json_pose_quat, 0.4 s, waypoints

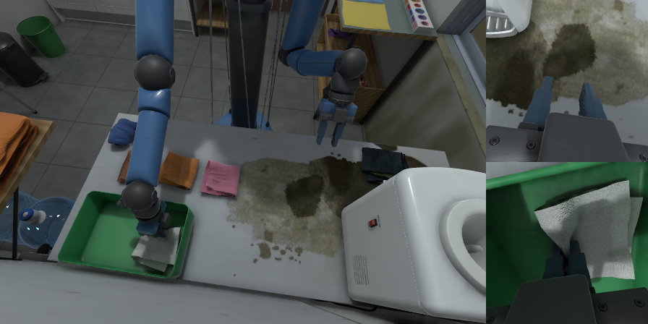R 713 -163 792, 21 0 -98, 98 0 21, 9. L 390 320 951, 53 0 -85, 0 -100 0, 36. Base. Camera 806 102 1540, -45 -5 -89, -15 99 2
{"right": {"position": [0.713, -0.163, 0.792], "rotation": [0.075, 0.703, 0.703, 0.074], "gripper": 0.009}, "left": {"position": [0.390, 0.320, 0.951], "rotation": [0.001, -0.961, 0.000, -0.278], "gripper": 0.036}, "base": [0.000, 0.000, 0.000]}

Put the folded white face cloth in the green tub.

{"right": {"position": [0.707, -0.163, 0.794], "rotation": [0.076, 0.703, 0.703, 0.074], "gripper": 0.040}, "left": {"rotation": [0.002, -0.961, 0.000, -0.277]}}
